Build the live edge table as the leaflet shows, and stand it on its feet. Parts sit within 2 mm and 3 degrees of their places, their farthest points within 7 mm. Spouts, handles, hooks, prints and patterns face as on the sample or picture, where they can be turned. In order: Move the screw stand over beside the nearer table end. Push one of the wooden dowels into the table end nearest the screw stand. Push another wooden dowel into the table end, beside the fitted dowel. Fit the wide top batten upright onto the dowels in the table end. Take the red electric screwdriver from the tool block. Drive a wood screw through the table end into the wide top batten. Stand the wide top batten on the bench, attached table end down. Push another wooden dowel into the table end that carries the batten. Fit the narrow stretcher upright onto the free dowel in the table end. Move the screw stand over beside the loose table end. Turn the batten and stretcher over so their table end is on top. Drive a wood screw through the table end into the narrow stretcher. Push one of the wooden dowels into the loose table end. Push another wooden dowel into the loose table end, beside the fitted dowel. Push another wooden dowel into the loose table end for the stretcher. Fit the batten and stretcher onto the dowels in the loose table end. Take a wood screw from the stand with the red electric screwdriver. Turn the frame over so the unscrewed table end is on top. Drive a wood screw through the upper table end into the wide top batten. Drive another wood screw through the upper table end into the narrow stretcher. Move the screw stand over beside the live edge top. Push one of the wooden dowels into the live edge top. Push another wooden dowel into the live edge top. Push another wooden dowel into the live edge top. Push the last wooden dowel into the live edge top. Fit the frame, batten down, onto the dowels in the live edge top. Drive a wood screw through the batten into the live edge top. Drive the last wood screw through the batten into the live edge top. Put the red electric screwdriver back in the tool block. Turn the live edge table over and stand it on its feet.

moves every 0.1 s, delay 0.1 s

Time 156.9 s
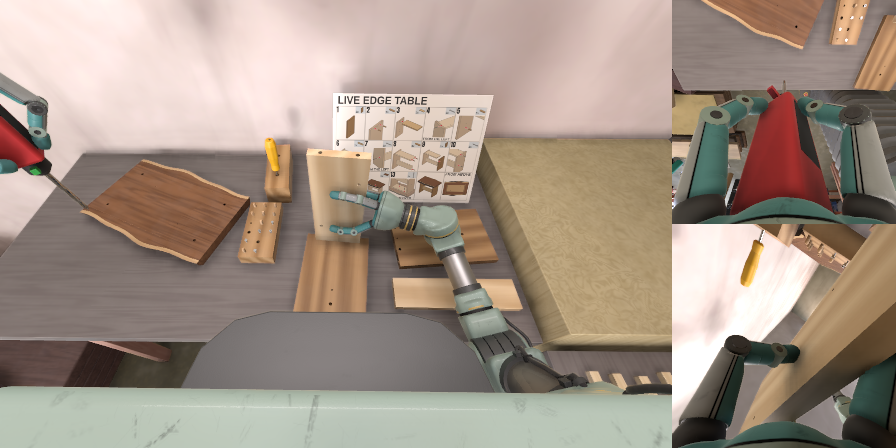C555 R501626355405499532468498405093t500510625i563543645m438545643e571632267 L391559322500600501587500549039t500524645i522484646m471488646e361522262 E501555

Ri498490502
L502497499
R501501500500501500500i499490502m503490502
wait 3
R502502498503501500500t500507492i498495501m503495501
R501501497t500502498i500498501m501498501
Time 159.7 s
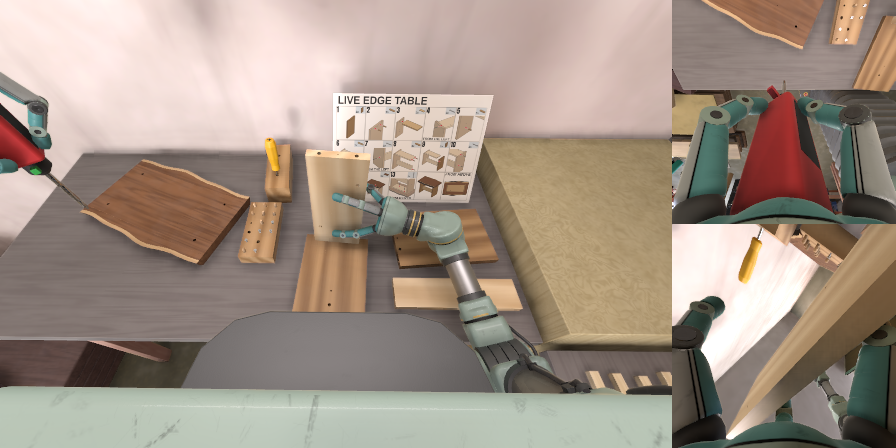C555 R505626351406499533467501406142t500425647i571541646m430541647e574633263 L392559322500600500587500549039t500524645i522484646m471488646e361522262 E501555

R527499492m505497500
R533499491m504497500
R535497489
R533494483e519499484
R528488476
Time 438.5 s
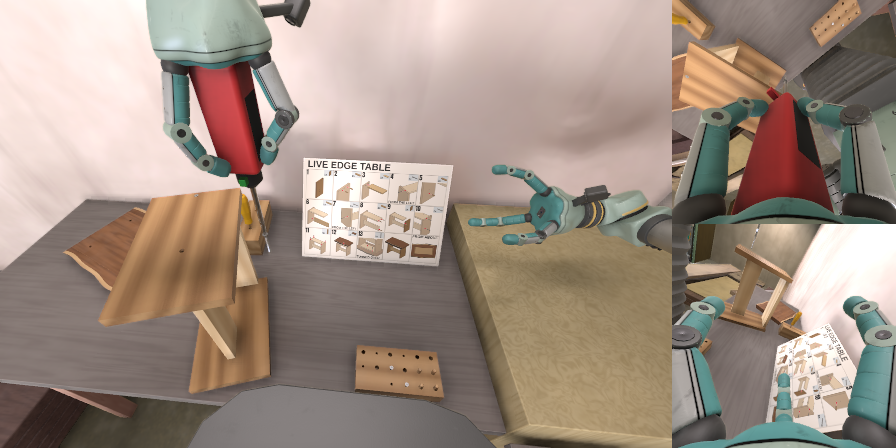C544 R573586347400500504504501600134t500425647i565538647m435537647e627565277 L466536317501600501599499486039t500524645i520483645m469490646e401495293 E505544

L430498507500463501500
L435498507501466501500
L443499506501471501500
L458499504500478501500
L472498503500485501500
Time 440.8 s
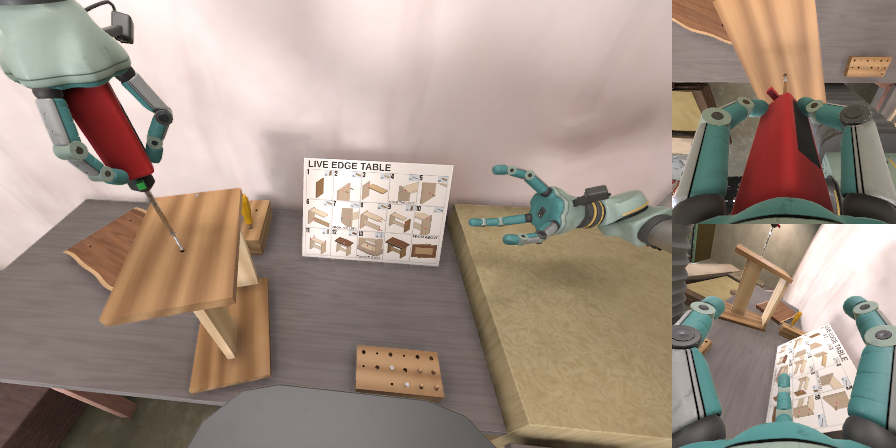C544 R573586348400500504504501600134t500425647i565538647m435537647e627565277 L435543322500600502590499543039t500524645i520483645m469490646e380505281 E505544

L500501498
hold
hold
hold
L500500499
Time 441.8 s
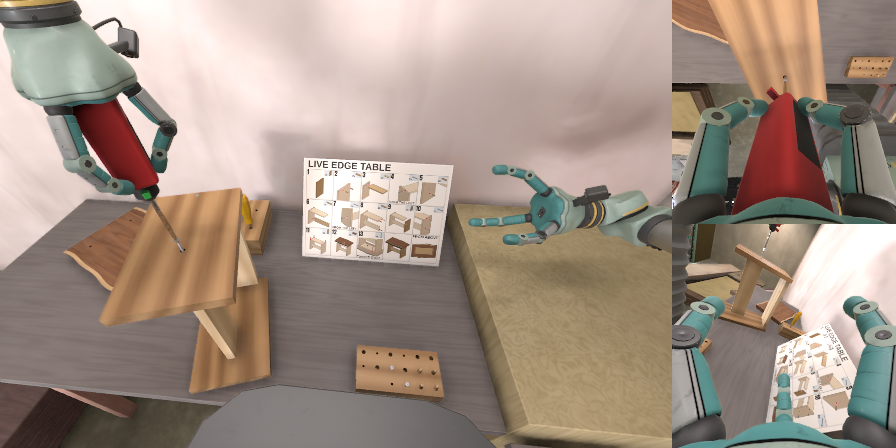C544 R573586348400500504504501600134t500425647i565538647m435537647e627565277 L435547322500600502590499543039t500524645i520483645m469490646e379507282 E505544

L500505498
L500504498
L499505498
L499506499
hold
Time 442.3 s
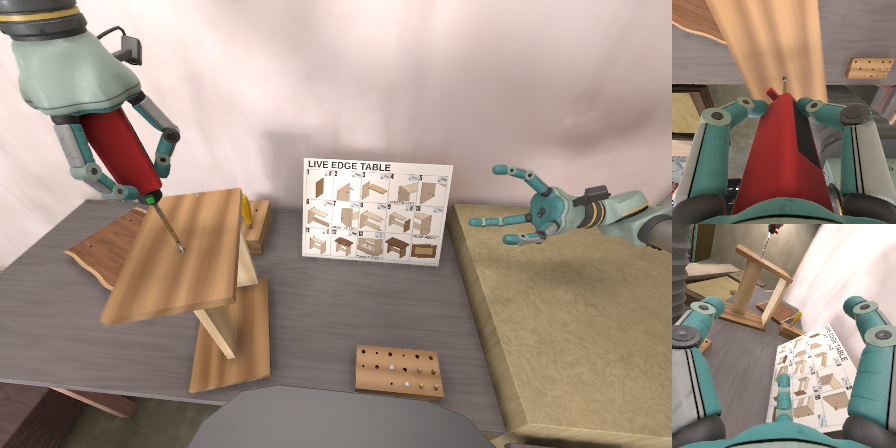C544 R573586348400500504504501600134t500425647i565538647m435537647e627565278 L435548322500600503590499543039t500524645i520483645m469490645e378508283 E505544

L499506500
L498507500
hold
L499507499
L499507499
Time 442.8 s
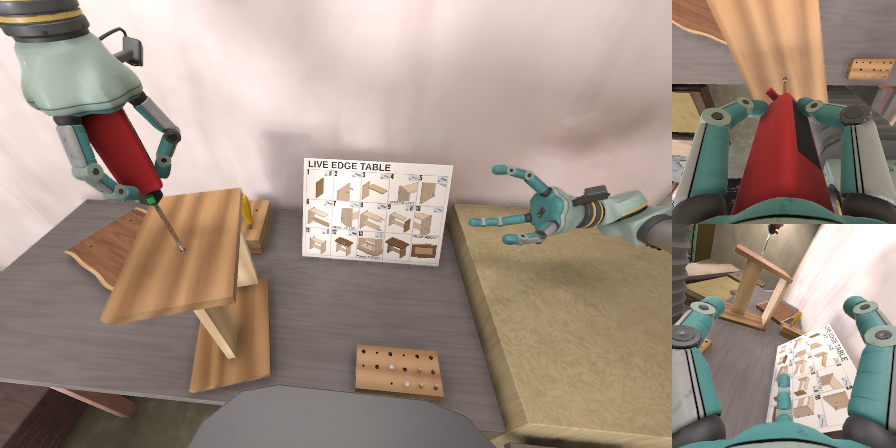C544 R573586348400500504504501600134t500425647i565538647m435537647e627566278 L435548322500600503590499543039t500524645i520483645m469490645e378508283 E505544

L499508499
hold
Li462528468m547519469
L499508499
hold
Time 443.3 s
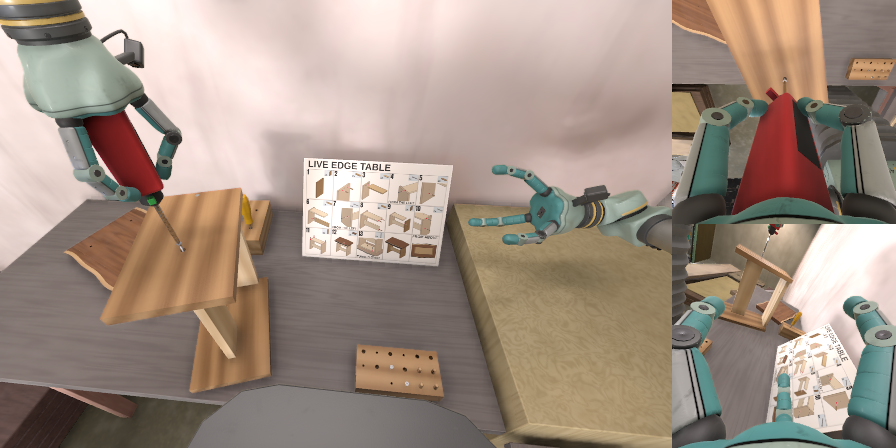C544 R573586348400500504504501600134t500425647i565538647m435537647e627566278 L435549322499600502590500543039t500524645i520483645m470490646e378508284 E505544

hold
hold
hold
hold
hold
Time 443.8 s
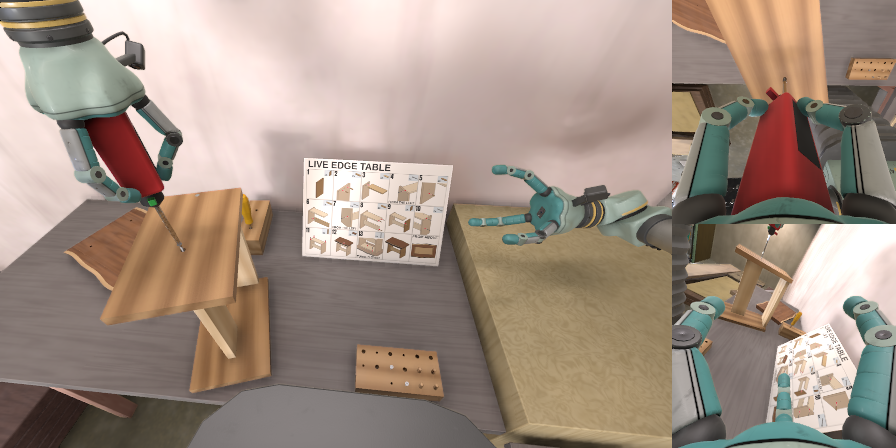C544 R573586348400500504504501600134t500425647i565538647m435537647e627566278 L435549322499600502590500543039t500524645i520483645m470490646e378509284 E505544

hold
L499507499
L499509499
L499511499
L499514499
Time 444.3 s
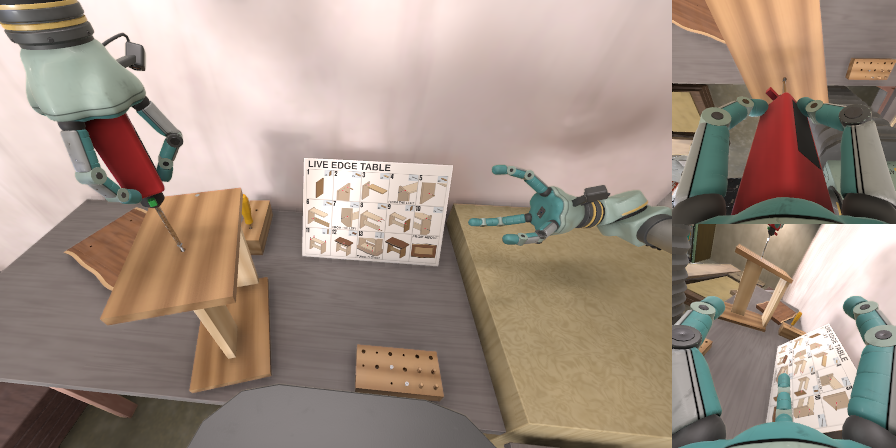C544 R573586348400500504504501600134t500425647i565538647m435537647e627565278 L435550322499600503590499543039t500524645i520483645m470490646e378509284 E505544

L498515500
L498516500
L498516500
L498516500
hold
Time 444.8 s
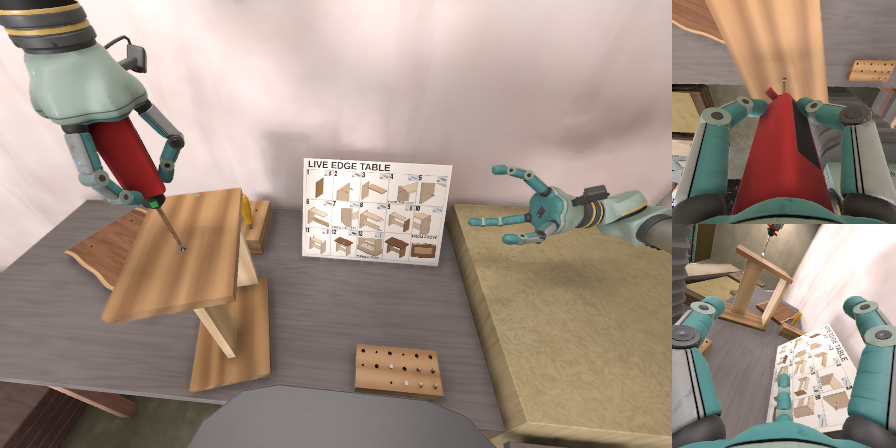C544 R573586348400500504504501600134t500425647i565538647m435537647e626566279 L435550323499600503590500544039t500524645i520483645m470490646e378509285 E505544

R498499500 L497516500
L497516500
L497516500
hold
L498516500
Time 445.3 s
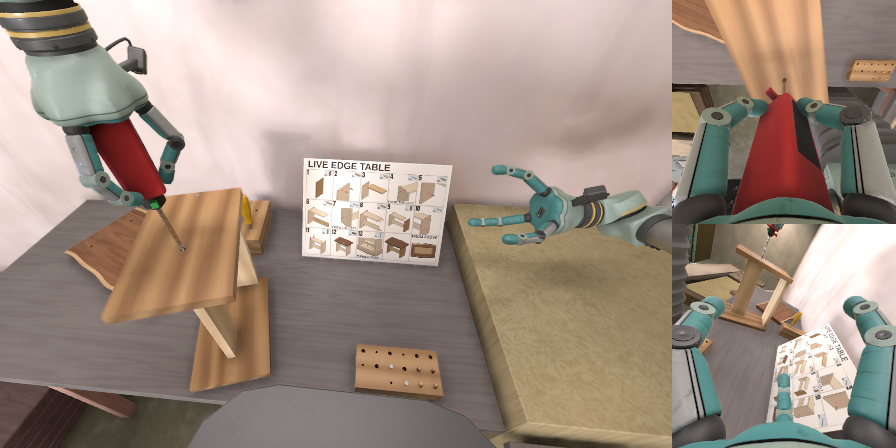C544 R573586348400500504504501600134t500425647i565538647m435537647e626566279 L435551323499600503590500544039t500524645i520483645m470490645e378510285 E505544

L498516500
hold
L497516500
L497516500
L497516500
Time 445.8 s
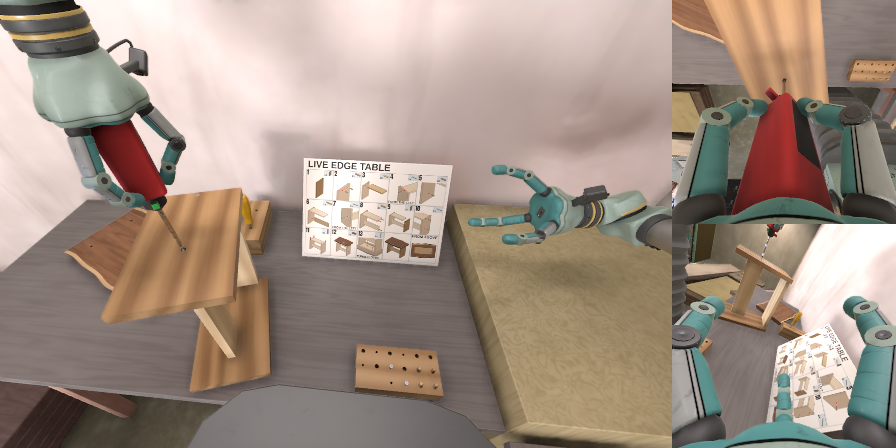C544 R573586348400500504504501600134t500425647i565538647m435537647e626566279 L435551323499600503590500544039t500524645i520483645m470490645e378510285 E505544

hold
L497516500
hold
L498516500
L498516500
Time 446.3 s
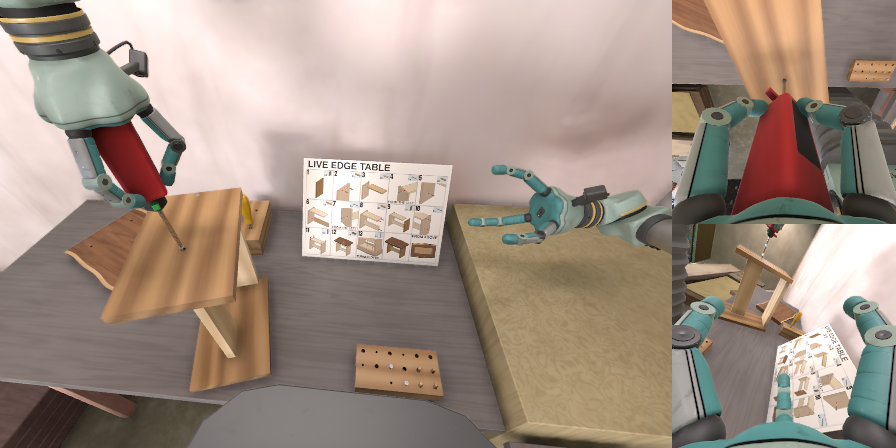C544 R573586348400500504504501600134t500425647i565538647m435537647e626566279 L435551323499600503590499544039t500524645i520483645m470490645e377510285 E505544

hold
L497516500
L497516500
L497516500
hold
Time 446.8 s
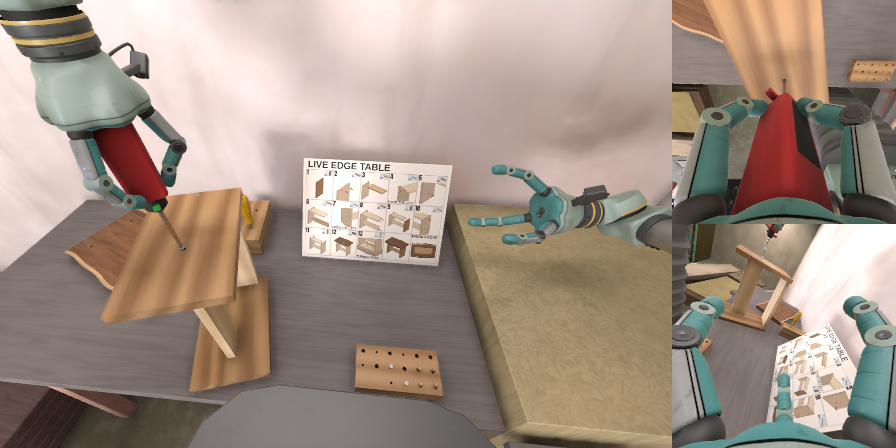C544 R573586348400500504504501600134t500425647i565538647m435537647e626566279 L435552323499600503590500544039t500524645i520483645m470490645e377510285 E505544

L497516500
hold
L498516500
L498516500
hold
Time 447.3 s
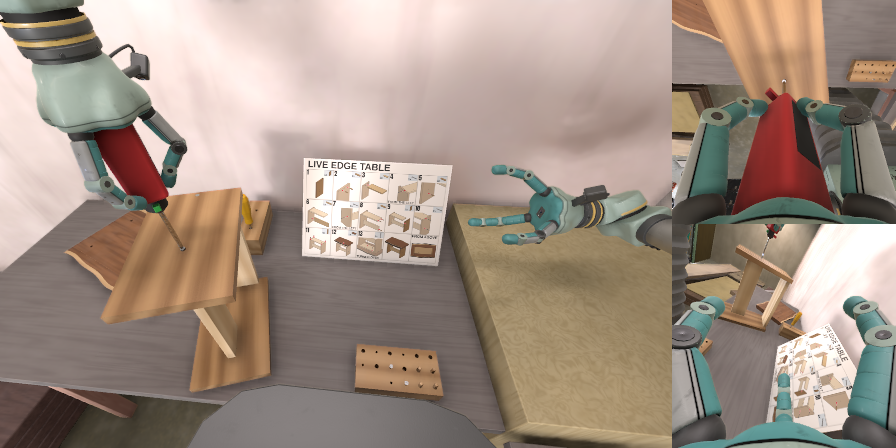C544 R573586348400500504504501600134t500425647i565538647m435537647e626566279 L435552323499600503590500544039t500524645i520483645m470490645e377511285 E505544

L497516500
L497516500
L497516500
hold
L497517500
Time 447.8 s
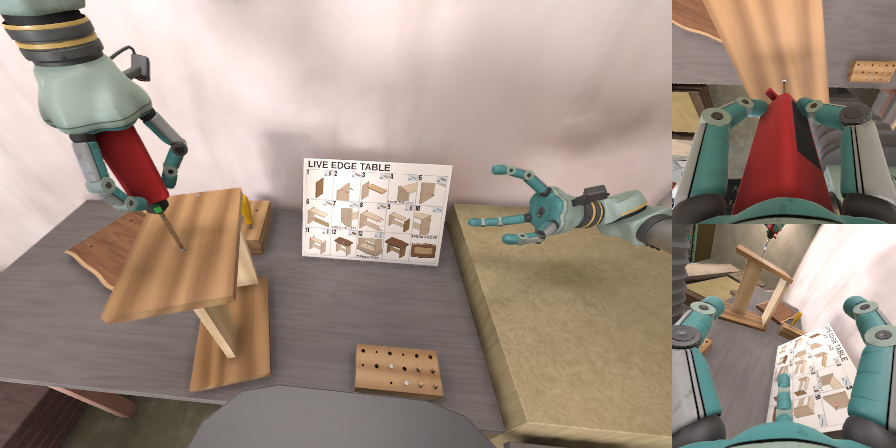C544 R573586348400500504504501600134t500425647i565538647m435537647e626566279 L435553323499600503590500544039t500524645i520483645m470490645e377511285 E505544

hold
hold
hold
L498517500
hold
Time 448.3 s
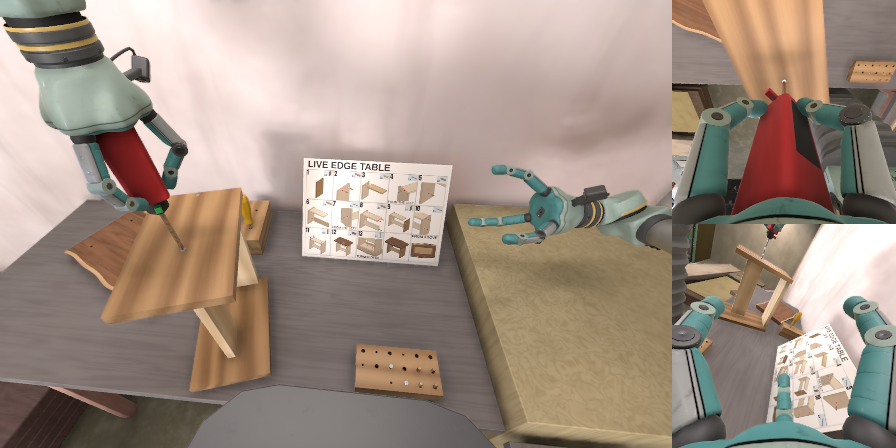C544 R573586348400500504504501600134t500425647i565538647m435537647e626566279 L435553323499600503589499545039t500524645i520482645m469490645e377511285 E505544

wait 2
L497514500
L497511500
L497507499
L498502499
L498497499
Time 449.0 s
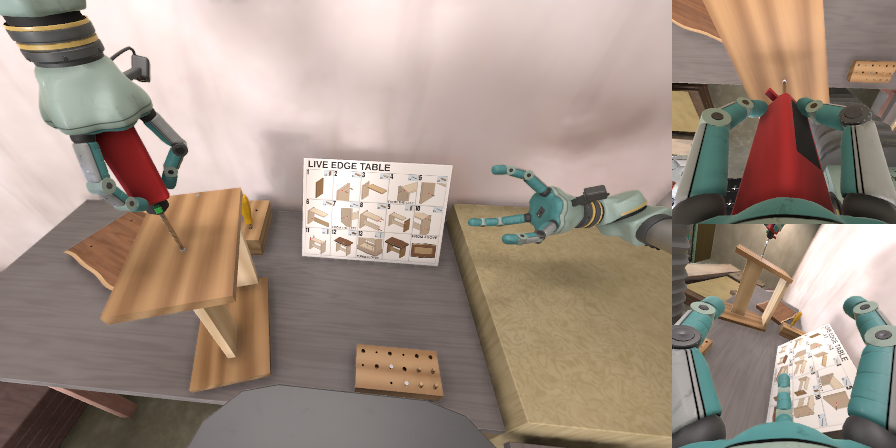C544 R573586348400500504504501600134t500425647i565538647m435537647e626566278 L435553323499600502590500544039t500524645i519482645m469490646e377511284 E505544

L499492498
L499490498
L500489498
L500493497
hold
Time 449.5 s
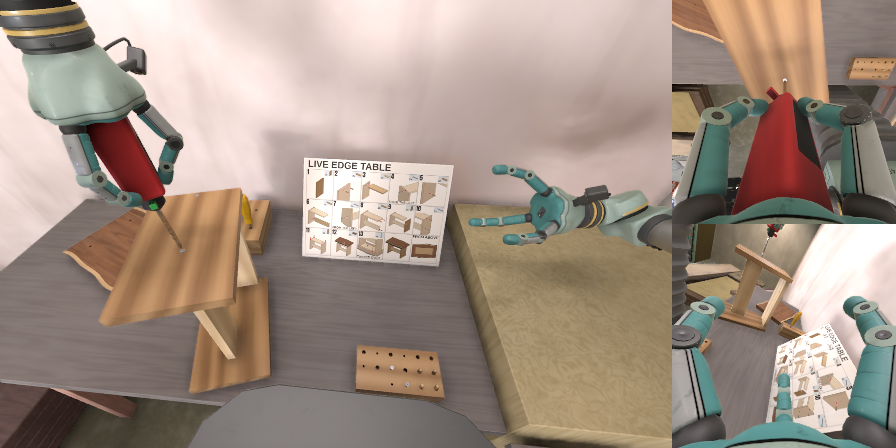C544 R573586347400500504504501600134t500425647i565538647m435537647e627565277 L435550322500600502590499543039t500524645i520484646m470490646e378509283 E505544

Li461526467
hold
hold
R503494496 L499496499m546520469
R507488492 L499493499
R515478486 L500489498
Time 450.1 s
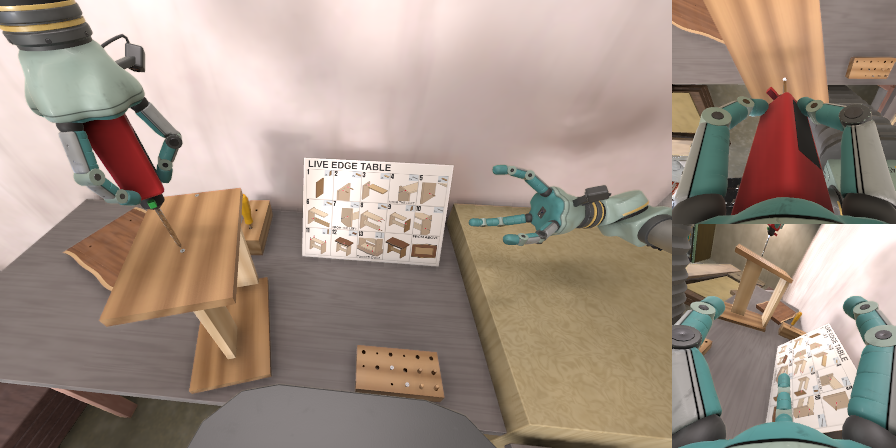C544 R574584347400500504504502600134t500425647i565538647m435537647e628564276 L435549322500600502591499543039t500524645i520484646m470490646e378509283 E505544

R522470481 L500487498500500501500
R530461476 L500485498
R535455473 L499486499
R538452471 L499488499
R537452472 L499491499i461525467m545521468
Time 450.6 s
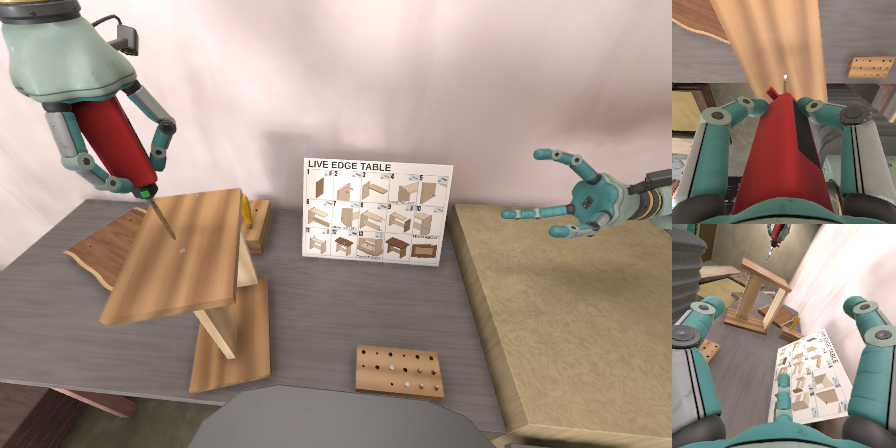C544 R586569338400500504504501600134t500425647i565538647m435537647e635557265 L434544322499600502590500543039t500524645i520484646m470490646e380506282 E505544

R533456474 L499494499
R528462478
R520472483
R513480489
R506489493
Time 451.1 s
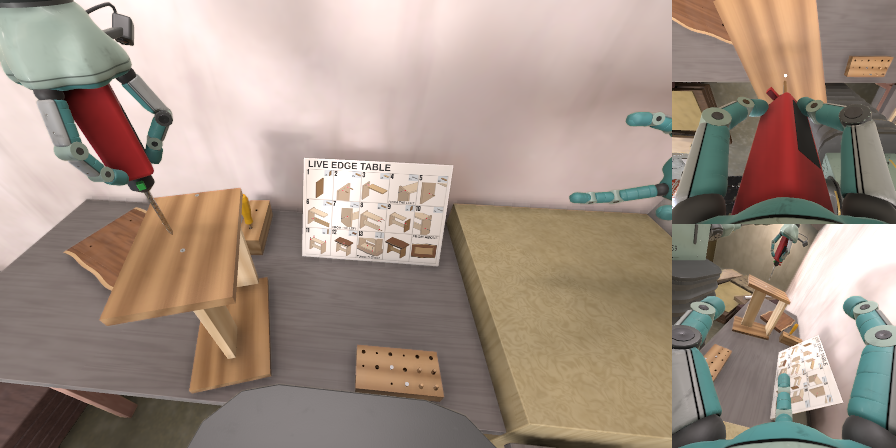C544 R600552328400500504504501600134t500425647i565538647m435537647e638551258 L434543322499600502591500542039t500524645i520483646m469490646e380505282 E505544

hold
R499498498
hold
hold
B500501500
B499506500
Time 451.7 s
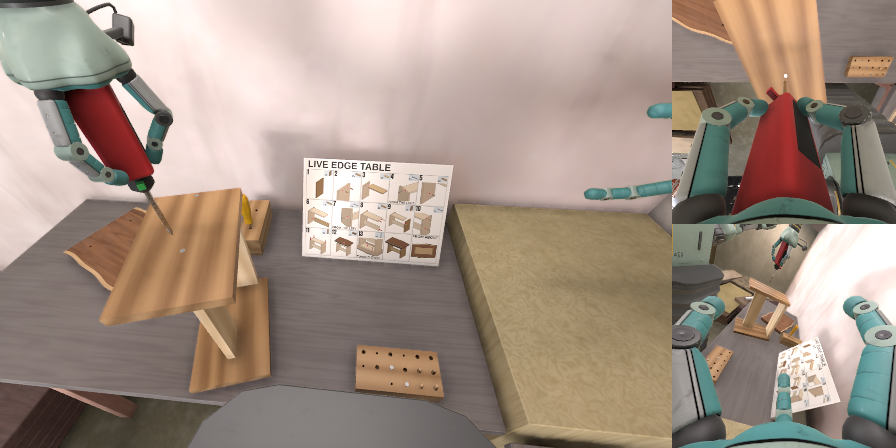C544 R601551327400500504504501600134t500425647i565538647m435537647e638551258 L434543322499600502591500543039t500524645i520483646m469490646e380505282 E505544

B499513500
B498520500
B497527500
B496534500
B496540500
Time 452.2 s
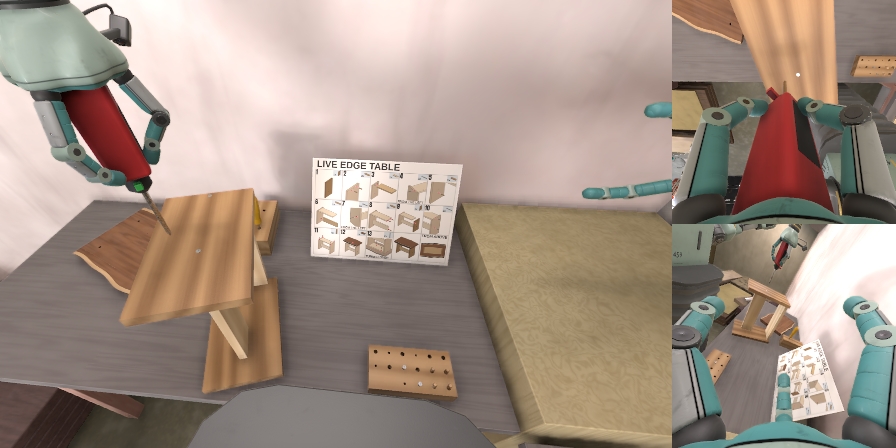C544 R600551328400500504504501600134t500425647i565538647m435537647e636551258 L433543322499600502590500543039t500524645i520483646m469490646e378505281 E505544

B495545500
Li460524467m545521469 B494551500
B494555500
B494559500
B494563500
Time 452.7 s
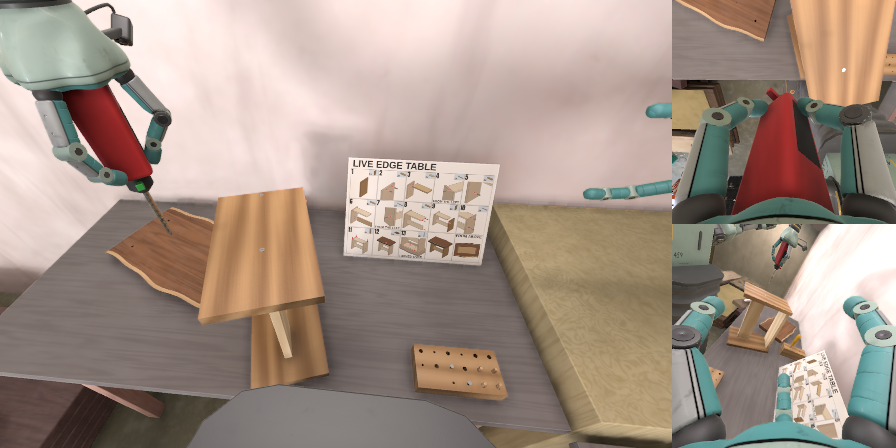C544 R601551327400500504504501600134t500425647i565538647m435537647e637551258 L434543322499600502591500542039t500524645i519483646m469490646e379505282 E505544

B493567499
B492569499
B492570500
B493571500
B493571500
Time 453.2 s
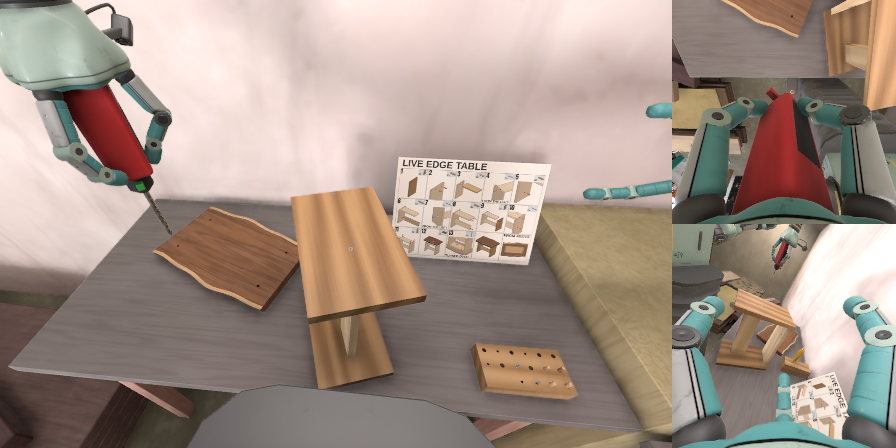C544 R601551327400500504504501600134t500425647i565538647m435537647e638551258 L434543322499600502591500543039t500524645i519483646m469490646e380505282 E505544

B492571500
B492570500
B493568500
B493565500
B493562500
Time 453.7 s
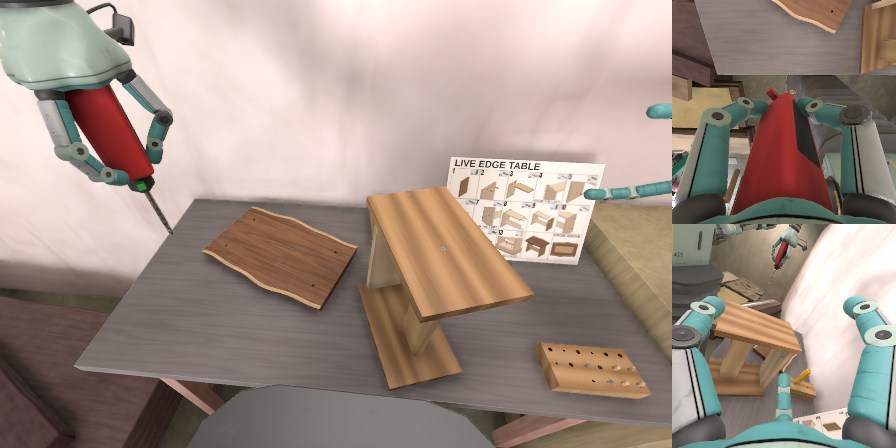C544 R602551327400500504504501600134t500425647i565538647m435537647e638551258 L434543322499600502591500542039t500524645i519483646m469490646e381505282 E505544

B493559500
B494555500
B495550500
B496544499
B496538499
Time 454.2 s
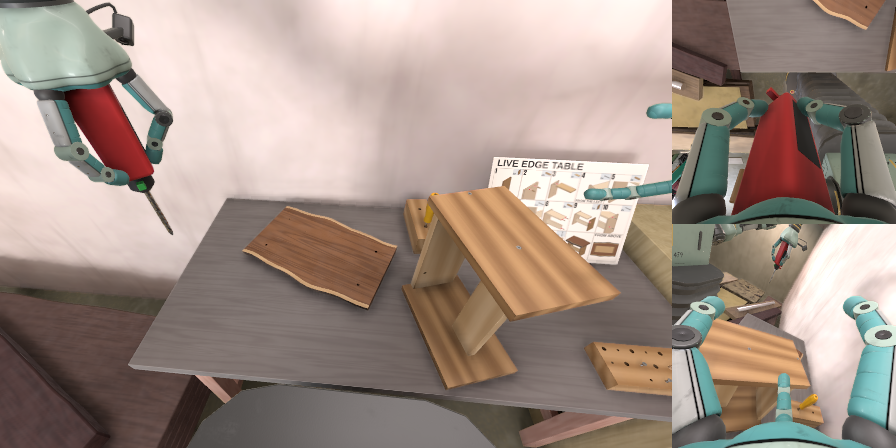C544 R602550327400500504504501600134t500425647i565538647m435537647e639551258 L435543322500600502591500543039t500524645i519483646m469490646e381505282 E506544

B496532500
B497526500
B498519500
B499512500
hold
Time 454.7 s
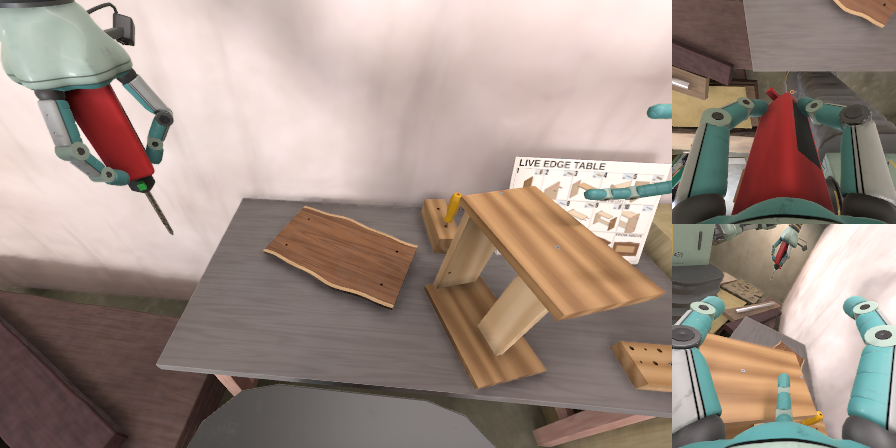C544 R602550327400500504504501600134t500425647i565538647m435537647e639551258 L435543322500600502591500542039t500524645i519483646m469490646e381505282 E506544

hold
hold
hold
hold
hold
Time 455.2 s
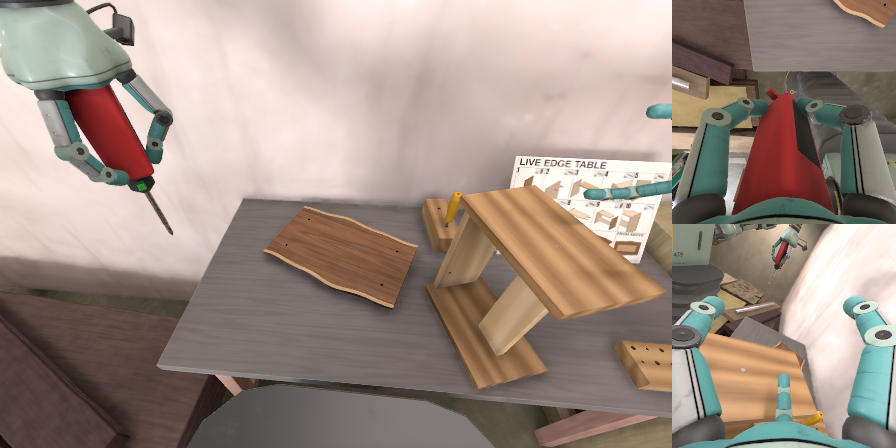C544 R601551327400500504504501600134t500425647i565538647m435537647e637551258 L434543322499600502591500542039t500524645i519483646m469490646e379505282 E505544

hold
hold
hold
hold
E499500
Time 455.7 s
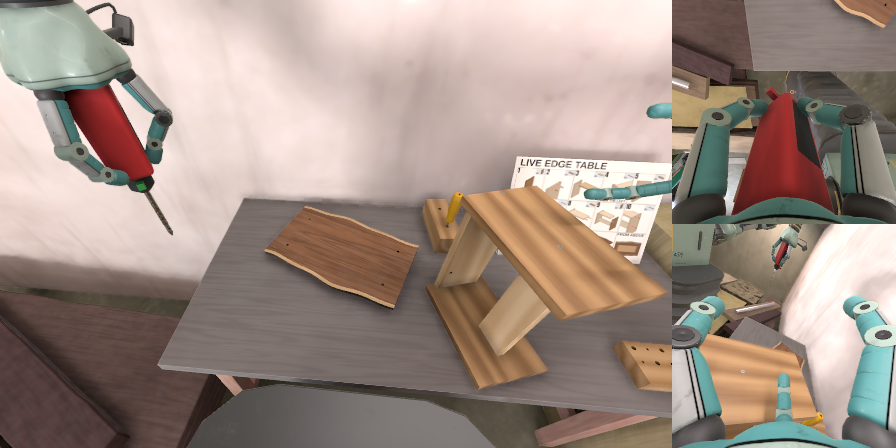C544 R602551327400500504504501600134t500425647i565538647m435537647e638551258 L434543322499600502591500543039t500524645i519483646m469490646e380505282 E505544

E484504
E456511
E422519
E394526
E380529
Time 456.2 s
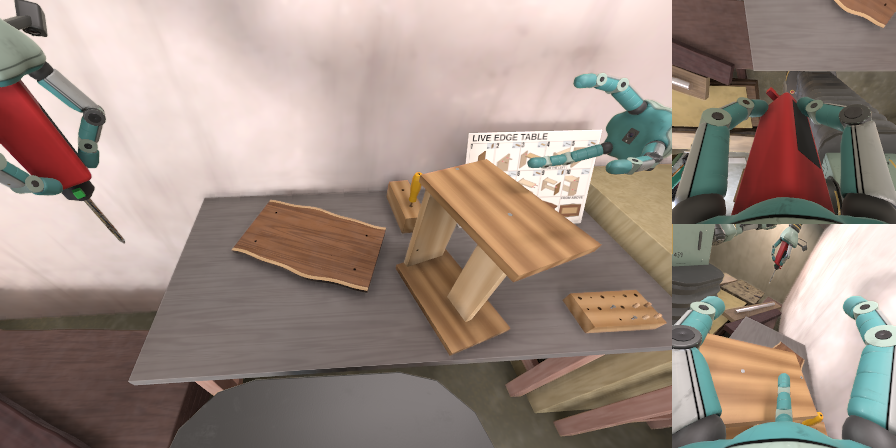C548 R564549357404500471471501596134t500425647i565538647m435537647e621549303 L407541298499600501572500569039t500524645i519483646m469490646e369503242 E487548

E384528
E406523
E441514
hold
hold
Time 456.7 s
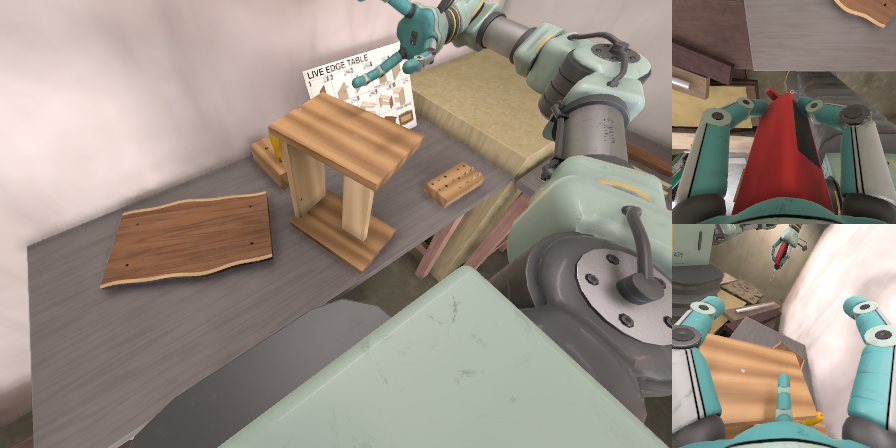C554 R511547374422500437437501578134t500425647i565538647m435537647e583547345 L388539260498600501540500592039t500524645i519483646m469490646e374501194 E464554

hold
hold
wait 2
R505502498504500501500i499500500
R512506499508500503500t500506502i493496502m507496502
R523513501516500506500t500501500i499500500m501500500
